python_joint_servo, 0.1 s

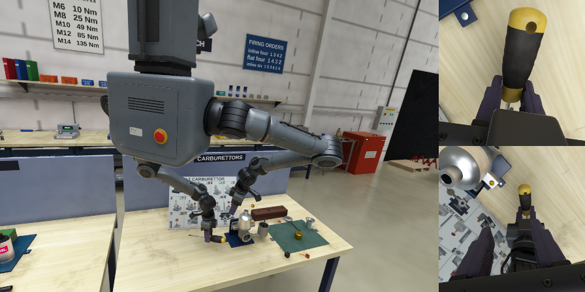R joints 63 65 -108 128 -40 -30 36, 292 -207 269, 14 27 -95, -98 -13 -18, 50. L joints 22 -1 -74 59 -38 -54 22, 278 -95 57, 2 -10 -100, -100 -8 -1, 28. Torso joints 759. Base. Camera -579 -428 841, 90 33 -27, 37 -93 9
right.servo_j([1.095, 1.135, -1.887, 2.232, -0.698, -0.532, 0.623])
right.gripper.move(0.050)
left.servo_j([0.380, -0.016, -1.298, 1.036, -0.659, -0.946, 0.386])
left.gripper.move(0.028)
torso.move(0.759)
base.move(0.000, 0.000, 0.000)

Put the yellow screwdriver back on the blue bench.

right.servo_j([1.096, 1.136, -1.887, 2.231, -0.697, -0.530, 0.621])
left.servo_j([0.389, -0.096, -1.298, 0.881, -0.657, -0.974, 0.370])
left.gripper.move(0.000)
